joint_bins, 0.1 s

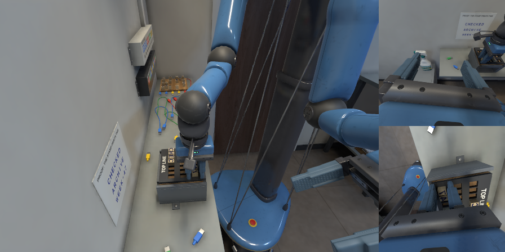R joints -46 34 62 0 -96 157, 464 182 110, 0 0 -100, 93 -36 0, 27. L joints 67 2 119 67 -101 109, 402 455 292, 84 -33 -42, -43 -89 -16, 94. Torso joints 803. Base. Camera 620 515 552, -32 -74 -59, -91 42 -3

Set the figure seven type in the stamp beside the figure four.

128 128 132 128 125 128 87 128 128 128 128 128 128 255 128 128 128 128
